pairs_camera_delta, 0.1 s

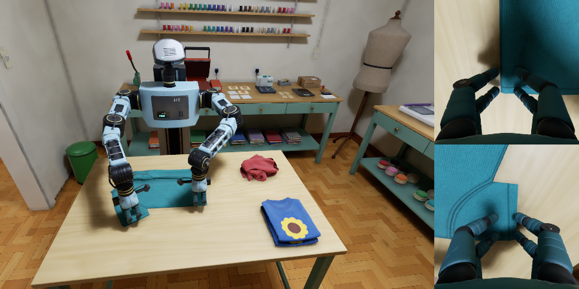R -350 292 954, -3 85 53, 59 44 -67, 24, tips 18 -20 131, 19 20 131, -19 20 131, -19 -20 131. L -81 250 1041, -4 85 52, -13 -52 84, 25, tips 19 20 131, 19 -20 131, -19 -20 131, -19 20 131. Base. Camera 788, 4 -85 -53

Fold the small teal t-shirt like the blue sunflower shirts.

R: position x=+0 y=+6 z=+4 grip=+1 thumb thumb_x=+0 thumb_y=+0 thumb_z=+0 index index_x=+0 index_y=+0 index_z=+0 middle middle_x=+0 middle_y=+0 middle_z=+0 ring ring_x=+0 ring_y=+0 ring_z=+0 | L: position x=-1 y=+6 z=+5 grip=+1 thumb thumb_x=+0 thumb_y=+0 thumb_z=+0 index index_x=+0 index_y=+0 index_z=+0 middle middle_x=+0 middle_y=-1 middle_z=+0 ring ring_x=+0 ring_y=+0 ring_z=+0 | base forward=+0 left=+0 turn_left=+0.0
